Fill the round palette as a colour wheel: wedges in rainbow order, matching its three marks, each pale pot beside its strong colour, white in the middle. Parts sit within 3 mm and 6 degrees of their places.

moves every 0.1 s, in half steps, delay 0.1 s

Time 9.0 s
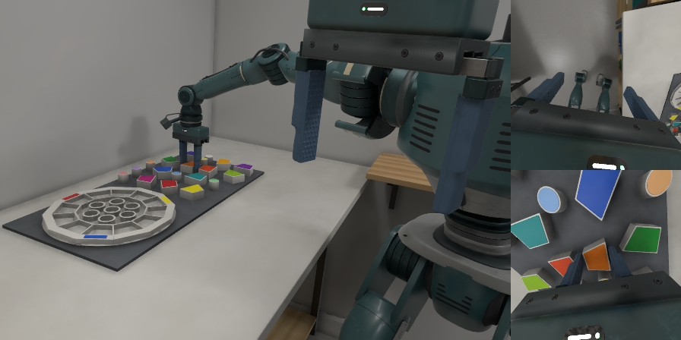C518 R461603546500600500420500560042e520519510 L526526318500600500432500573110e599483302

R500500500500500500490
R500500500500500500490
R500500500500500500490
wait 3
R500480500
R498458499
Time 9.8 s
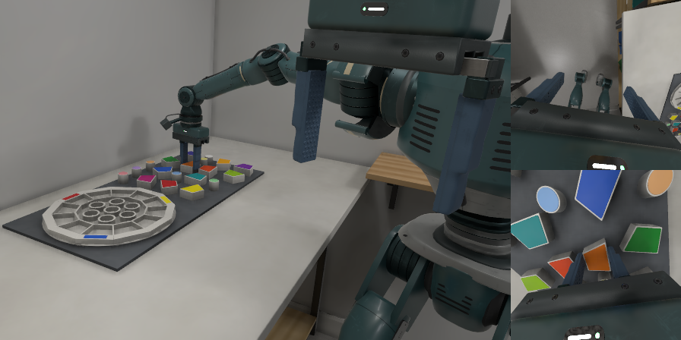C518 R461603546500600500420500560041e519519510 L526526318500600500432500573110e599483302

R491446485502506501500
R480450464503514500500
R462464432506526499500
R445480405507538501500
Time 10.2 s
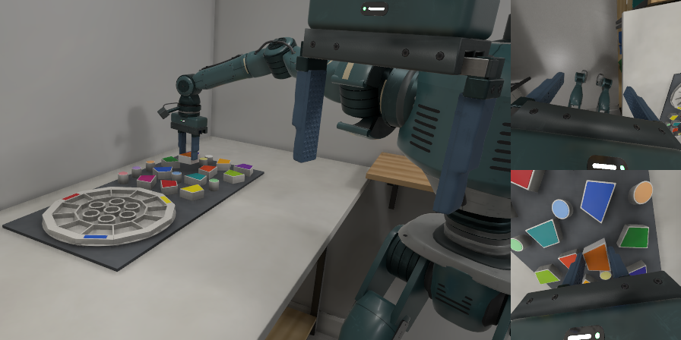C518 R459593543500600501423499563041e522515511 L526526318500600500432500573110e599483302

R433492385506546502500
R429498377506550502500
R427500376508550503500
R427500376508552506500
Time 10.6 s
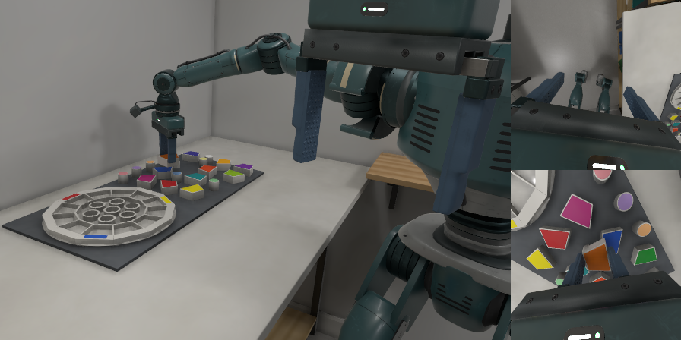C518 R446591521500600506445495583041e516513507 L526526318500600500432500573110e599483302

R429500377508550506500
R431502384508548506500
R442510406505540507500
R459518432503530505500
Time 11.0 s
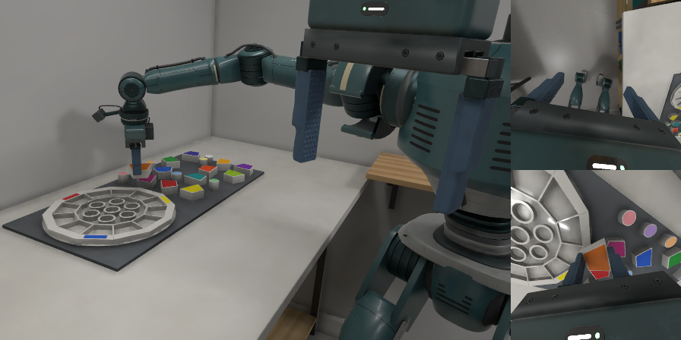C518 R431591495500599512478488597041e504522498 L526526318500600500432500573110e599483302

R479518463502516504500
R491514485
R498510499
R500508500
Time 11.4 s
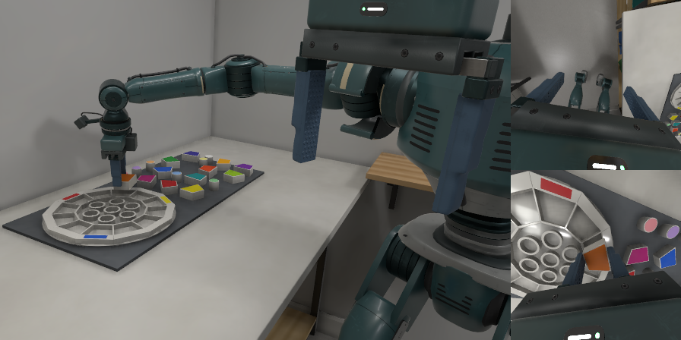C518 R425594486499599514492486599041e498527492 L526526318500600500432500573110e599483302

R500506500
hold
hold
hold
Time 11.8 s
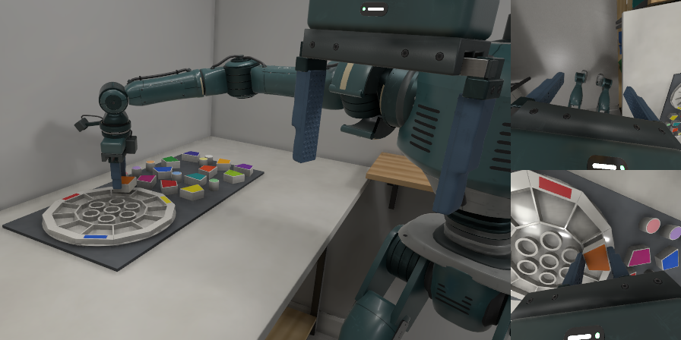C518 R425596486498599514492486599041e498527492 L526526318500600500432500573110e599483302

R498506503501502498500
R493512505
R495514503
R497512500500502500500
R501508496
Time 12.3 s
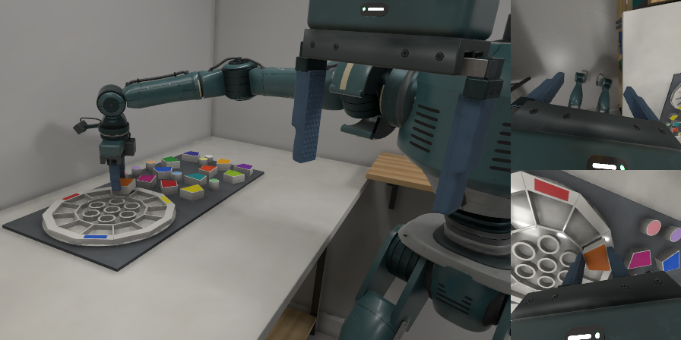C518 R424598486499599514492486599041e497528491 L526526318500600500432500573110e599483302

R502504491496500499500
R501508496483500499500
R500514503473500499500
R500526503480500499500
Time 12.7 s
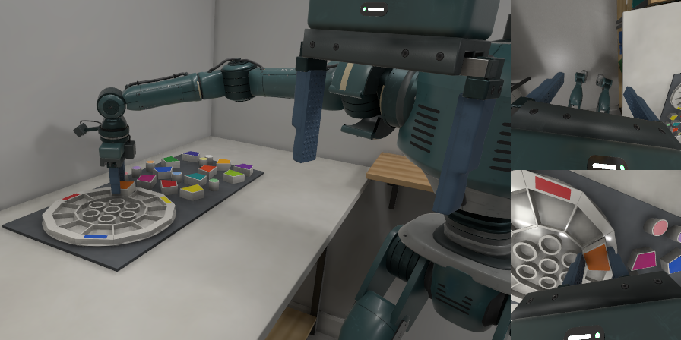C518 R424599485500600509493491599041e497529491 L526526317500600500432500573110e599483302

R502536501
R502532501
R502528501
hold
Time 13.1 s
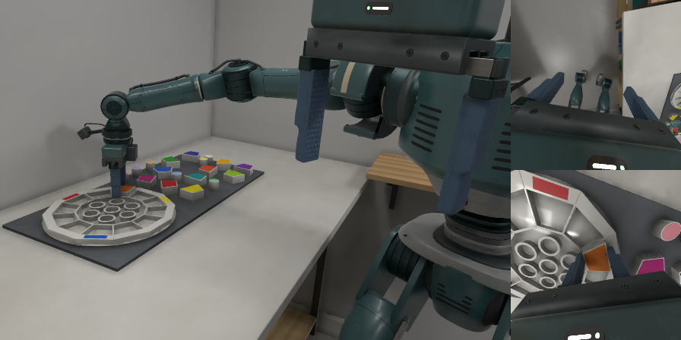C518 R424602486499600500493500600041e497530490 L527526317500600500432500573110e599483302

hold
R500514500
R500504500500500500500
R500500500
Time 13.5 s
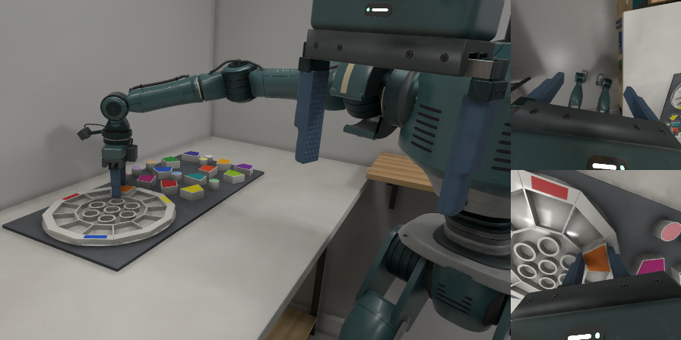C518 R424602486499600501493499600041e497530490 L527526317500600500432500573110e599483302

R500500500500500500510
R500498500
hold
hold
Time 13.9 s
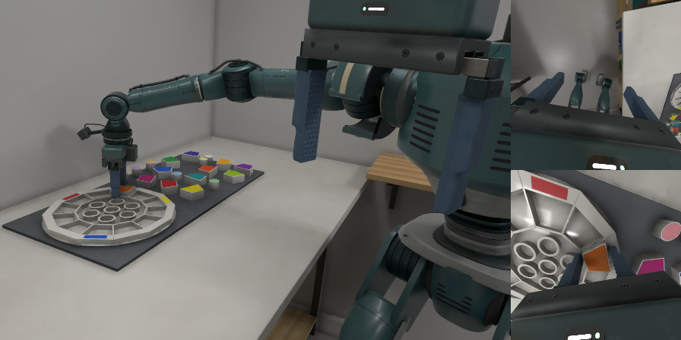C518 R424602486499600500493499600051e497529491 L526526318500600500432500573110e599483302

R500498500
R500484500
R502470504500498500500
R515462520500490500500
R531464538500480500500
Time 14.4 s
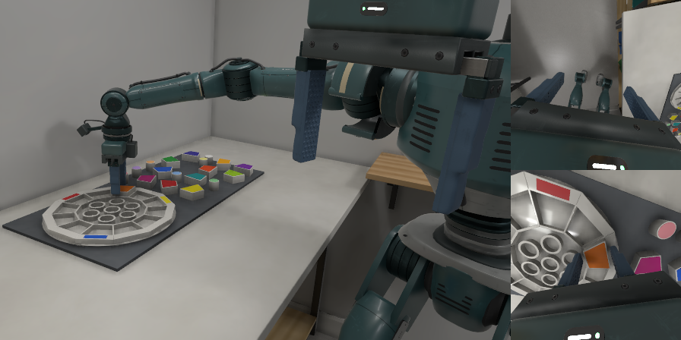C518 R424599486499600500493500600051e498528492 L526526318500600500432500573110e599483302

R553474562500466500500
R569486580500454500500
R579496591500448500500e567446551
R581500595500446500500
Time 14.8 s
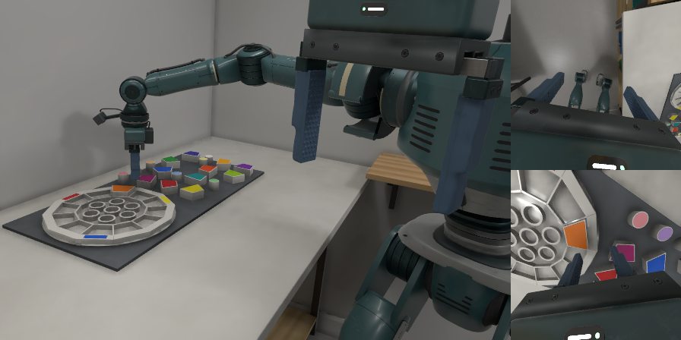C518 R434593498499600500470499595051e507518501 L526526318500600500432500573110e599483302

R581502595498446499500
R581500597501446498500
R579500593501446498500
R579500593500444500500
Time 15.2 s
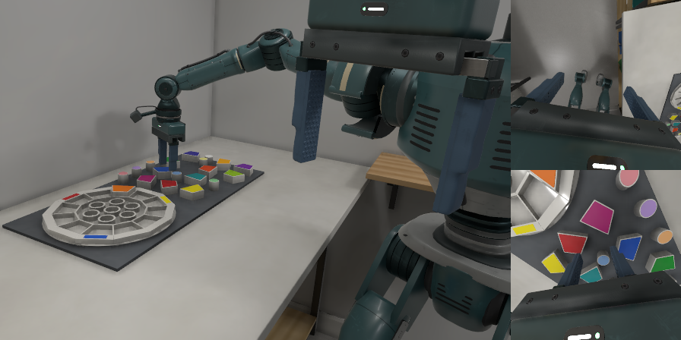C518 R451593518499600500436499577051e520510509 L526526318500600500432500573110e599483302

R578498595500444500500
R579498596500444500500
R579500596501444498500
R576502594501446498500
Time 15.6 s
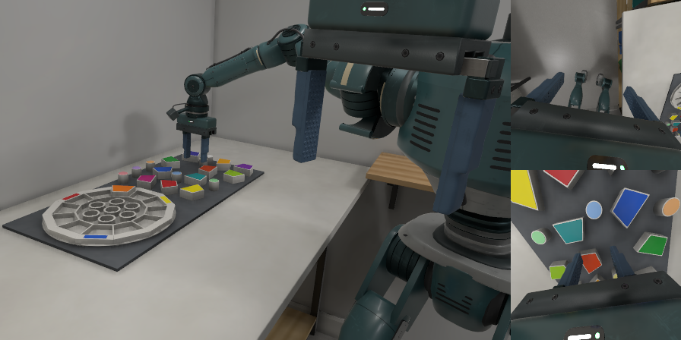C518 R468593538499600500411499546051e532507514 L526526318500600500432500573110e599483302

R570506586500450500500
R560512573500458500500
R540516550501472498500
R520518526501484498500
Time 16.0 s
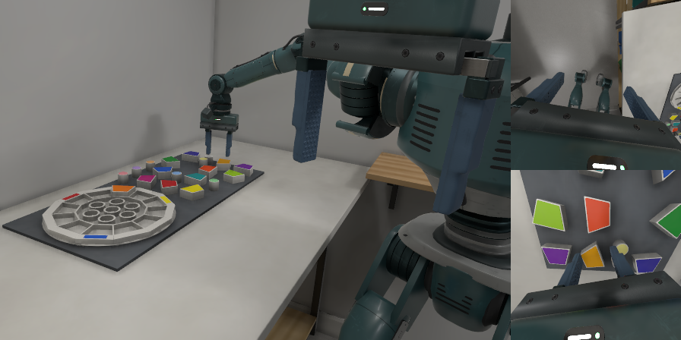C518 R483594556499600499401500513051e540511517 L526526318500600500432500573110e599483302

R508514509
R503508502
R500504500
hold
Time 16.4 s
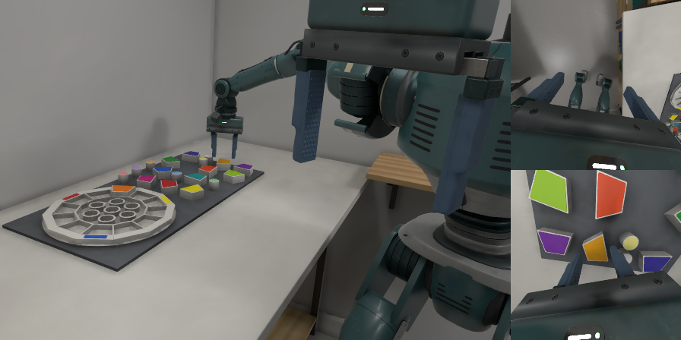C518 R486597559500600500400500506051e541514518 L526526318500600500432500573110e599483302

hold
hold
R500512500500498500500
R502526501
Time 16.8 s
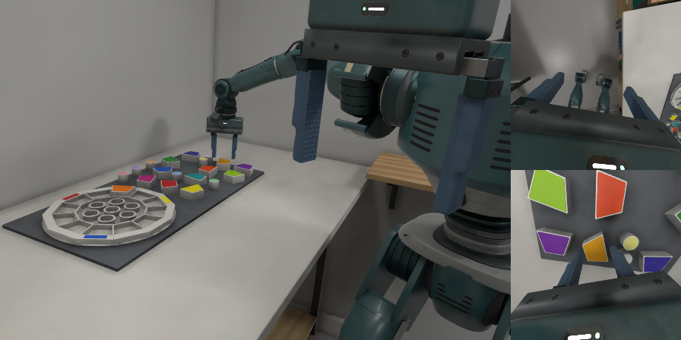C518 R486598559500600500400500506051e541514518 L526526318500600500432500573110e599483302

R502528501
R502522501502500501460
R500510500502500501460
R500502500500500500460
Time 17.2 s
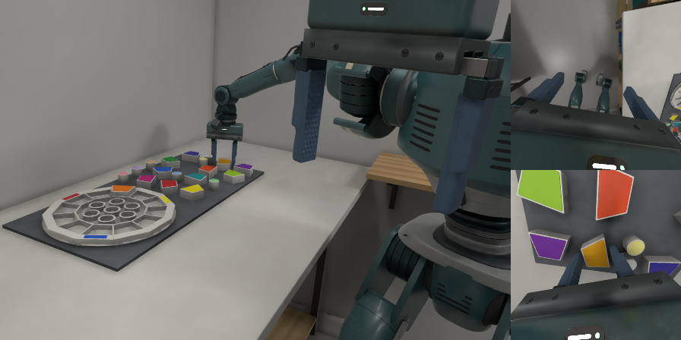C518 R486603559500600500400500505046e540517518 L526526318500600500432500573110e599483302

R500498500500500500460
R500500500500500500490
R502500501500500500490
R500500500500500500490
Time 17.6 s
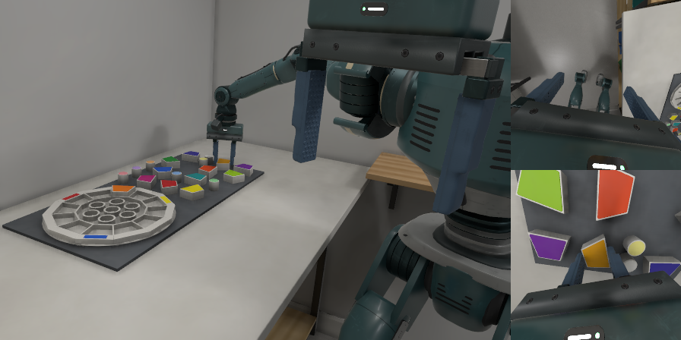C518 R486603559500600500400500505041e540517518 L526526318500600500432500573110e599483302

hold
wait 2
R500480500
R498460499500502500500
R494452488500510500500
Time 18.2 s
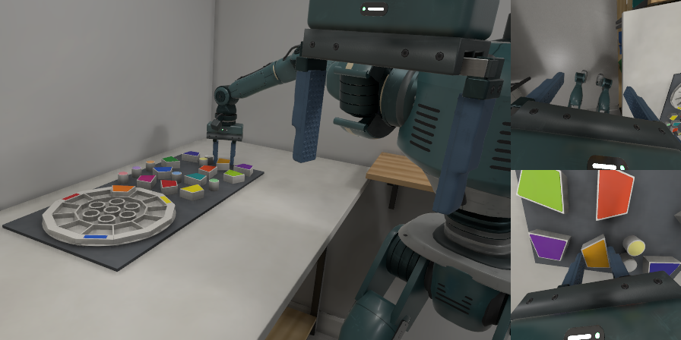C518 R486602559500600500400500505041e540516518 L526526318500600500432500573110e599483302

R484456469500522500500
R465468441503542500500
R451482417504562498500
R439494400504574498500
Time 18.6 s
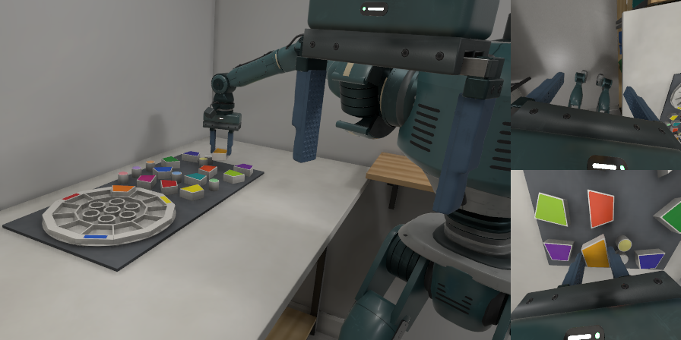C518 R482593553500600501402499522041e542509517 L526526318500600500432500573110e599483302

R435500395506578499500
R435502392506580499500
R437500393507582501500e440482473
R435500395506582502500
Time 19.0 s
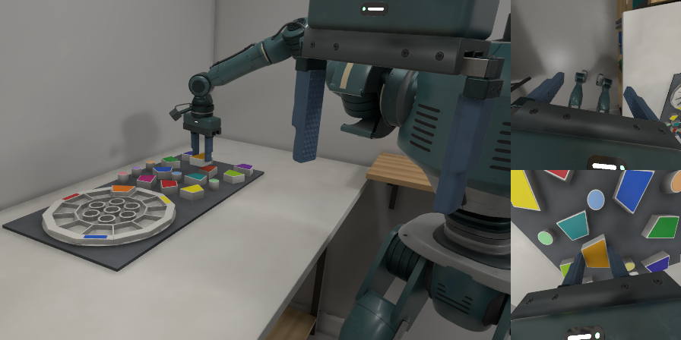C518 R469592532502600506428498569041e532503513 L526526318500600500432500573110e599483302

R435500395508582503500
R434500394508582503500
R434500394509582505500
R432500395508582506500
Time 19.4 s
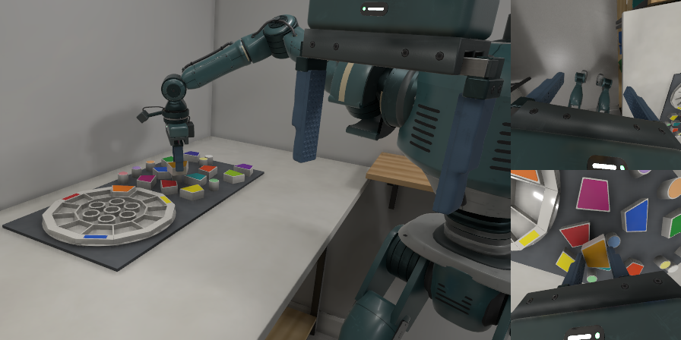C518 R455592510504599509477492597041e519503507 L526526318500600500432500573110e599483302

R434502399508578506500
R445510415508564506500
R459520436506550505500
R476522463503530505500
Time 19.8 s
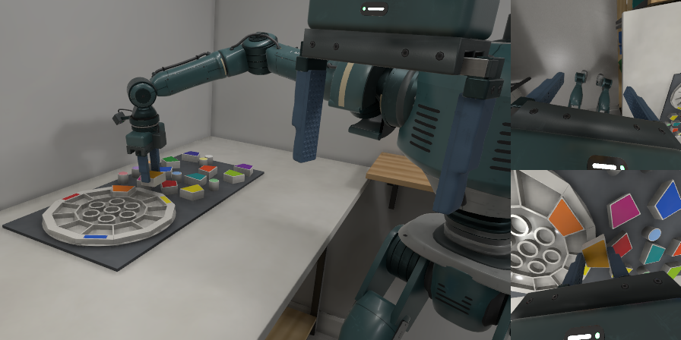C518 R442593489506599513530486594041e507515501 L526526318500600500432500573110e599483302

R490518484
R497512498
R500508500500502500500
R500504500
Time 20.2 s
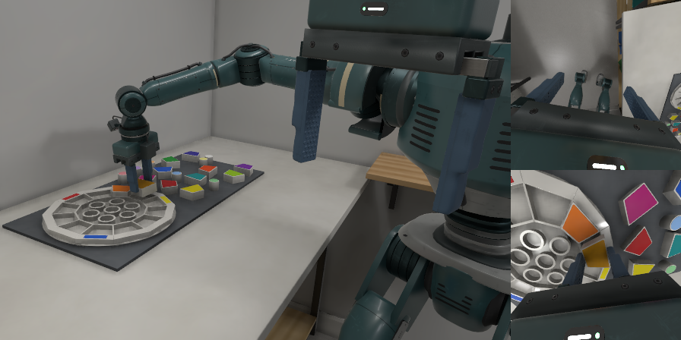C518 R439597484506599513543486589041e504520498 L526526318500600500432500573110e599483302

R500502500500500500500
hold
hold
R500502500
R498506499500498500500
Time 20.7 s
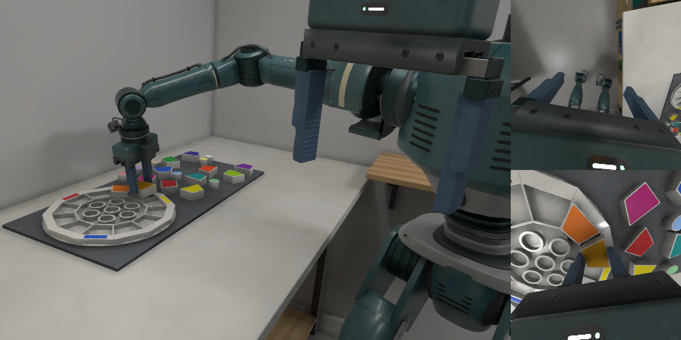C518 R439597484506599513543486589041e503520498 L526526318500600500432500573110e599483302

R498506496
R498504493496500502500
R499508494485500506500
R502516501476500511500
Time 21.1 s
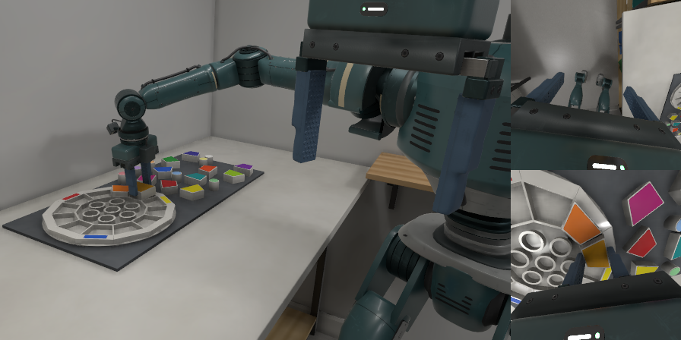C518 R438598483505599512543487589041e503521498 L526526318500600500432500573110e599483302

R503526502481500508500
R503534502
R502534501
R502528501
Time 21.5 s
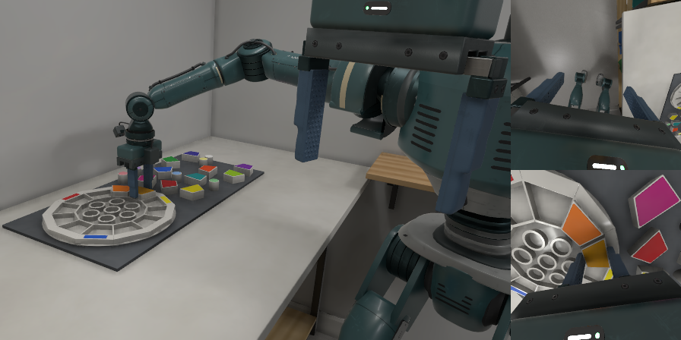C518 R438601483499600501543500590041e505518499 L527526317500600500432500573110e599483302

hold
hold
hold
R502512501500500500500
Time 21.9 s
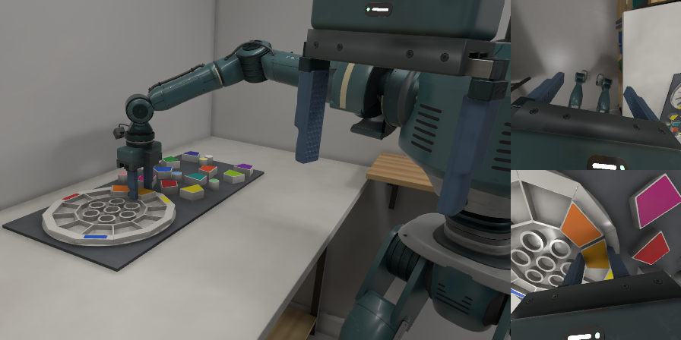C518 R438602483499600501543500590041e505518499 L527526317500600500432500573110e599483302

R500504500
R500500500
R500498500500500500510
hold
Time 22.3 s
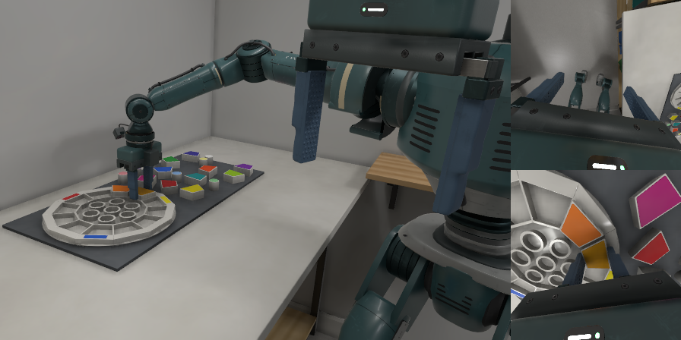C518 R438602483499600501543500590042e505518500 L526526318500600500432500573110e599483302

hold
hold
R500498500
R500486500
R503470502500496500500
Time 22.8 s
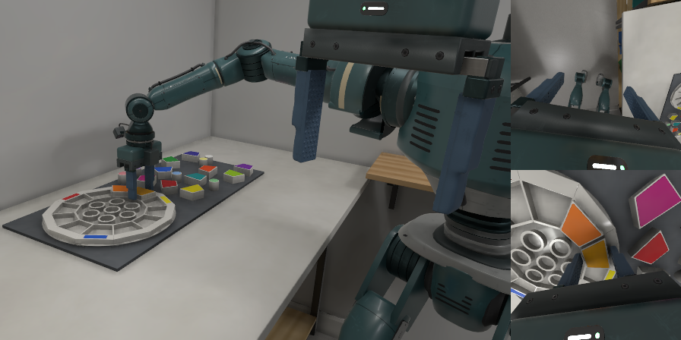C518 R438601483499600501543500590051e505518500 L526526318500600500432500573110e599483302

R515462507500486500500
R530464511500470500500
R548476517500450500500
R563486524500434500500
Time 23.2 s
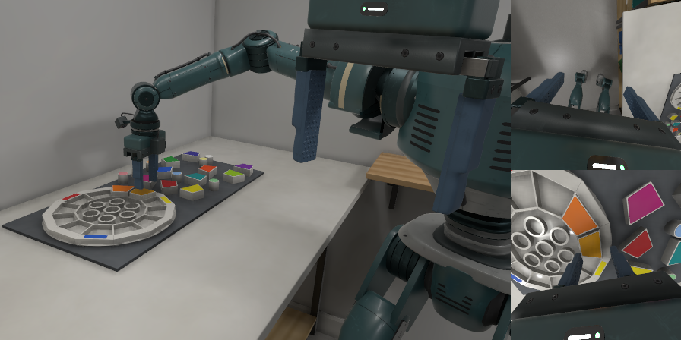C518 R442594485499600501529499596051e509512502 L526526318500600500432500573110e599483302

R572494529498426499500
R573498530498424499500
R576500530498422499500
R574500528500422500500
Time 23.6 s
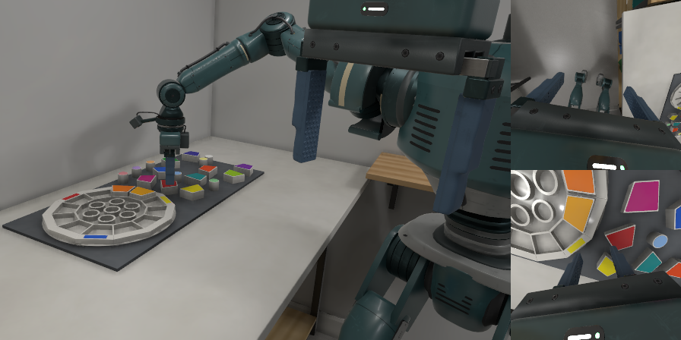C518 R457593491499600500477500597051e518501506 L526526318500600500432500573110e599483302

R568506526500428500500e550480517
R557514522500440500500
R537518514498460499500
R519518508500478497500
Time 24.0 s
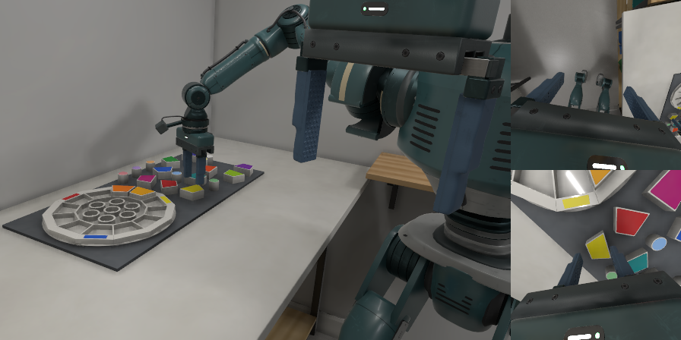C518 R470595496499600500435500576051e529496509 L526526318500600500432500573110e599483302

R508514503501490498500
R502510501
hold
hold
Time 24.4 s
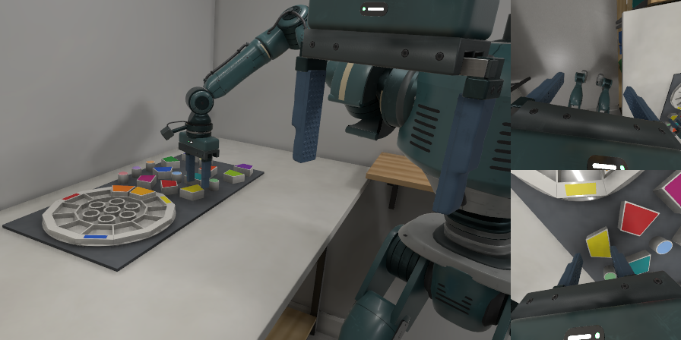C518 R472597497500600500430500571051e529497510 L526526318500600500432500573110e599483302

hold
R493504499
R487508500
R487514500498502499500
R492520501
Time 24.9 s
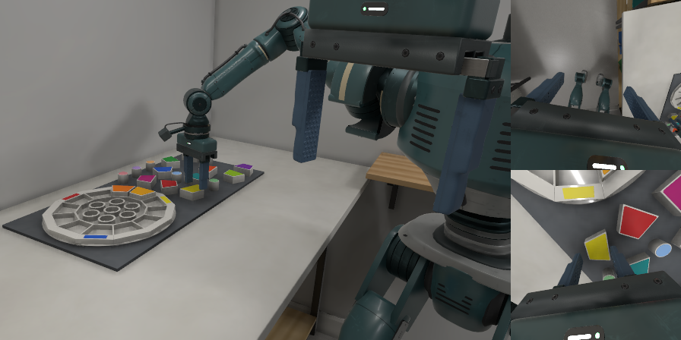C518 R470599497500600500430500571051e528498509 L526526318500600500432500573110e599483302

R496524502
R499522502502500501460
R500512500502500501460
R501504498500500500460
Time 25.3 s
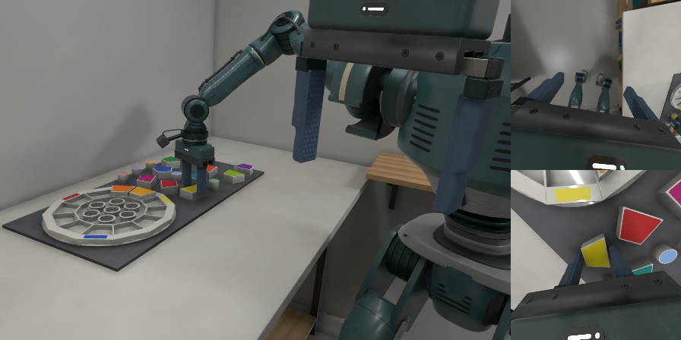C518 R469603497500600500430500572044e525500509 L526526318500600500432500573110e599483302

R500500500500500500460
R500500500500500500490
R500500500500500500490
R500500500500500500490
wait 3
R500480500
R498460499
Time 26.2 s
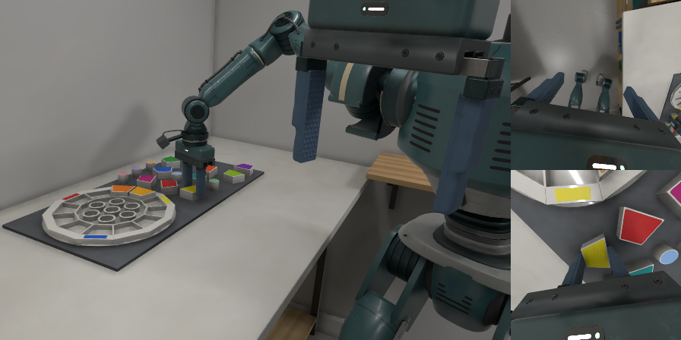C518 R469603497500600500430500572041e525500509 L526526318500600500432500573110e599483302

R495448496500510500500
R490452490501524498500
R481466482502546497500
R473482473504564495500
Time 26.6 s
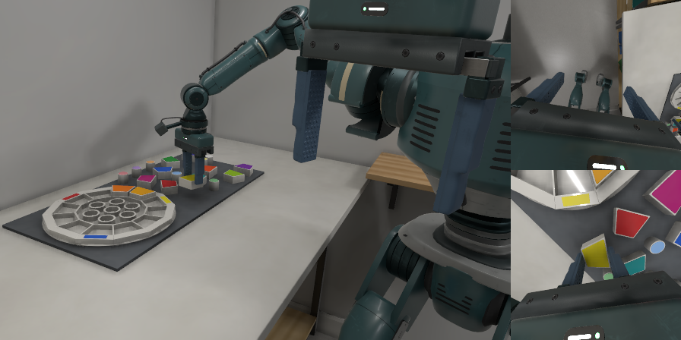C518 R468594496500600501436500577041e528497509 L526526318500600500432500573110e599483302

R468492467507576495500
R466498465507582495500
R465500464507584498500
R465500464508586499500
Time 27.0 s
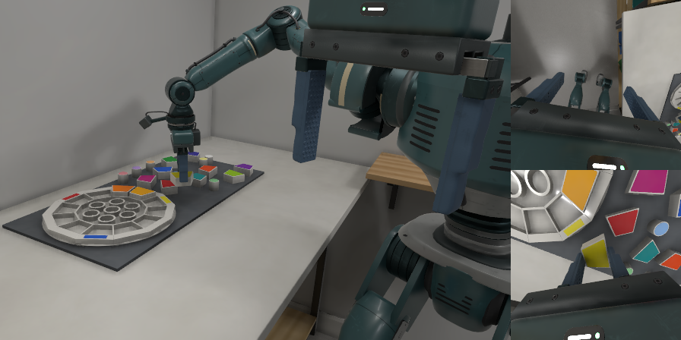C518 R462591490504600503482498598041e521498506 L526526318500600500432500573110e599483302

R465500464511584499500
R465500464511584499500
R465502464510584500500
R466504465510580500500
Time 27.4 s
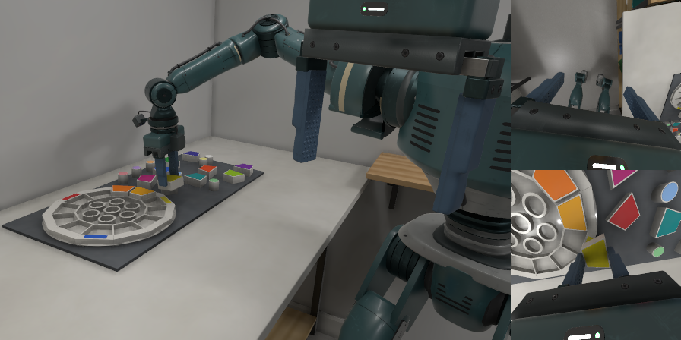C518 R455591482508599507542491590041e513504503 L526526318500600500432500573110e599483302

R471512472510566500500
R479520481509550502500
R489522488504528501500
R497518495502512501500
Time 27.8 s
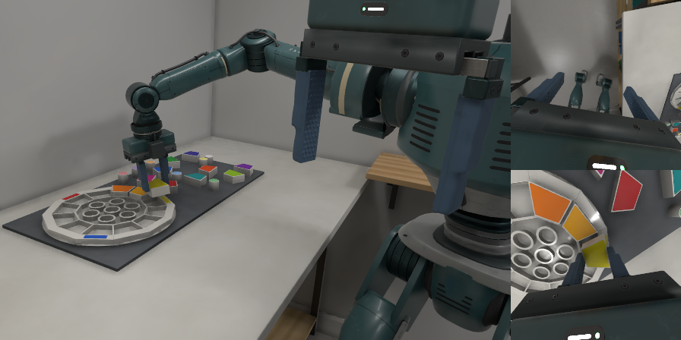C518 R449594476511599509579486560041e506512500 L526526318500600500432500573110e599483302

R498512499
R500508500
R500504500
hold
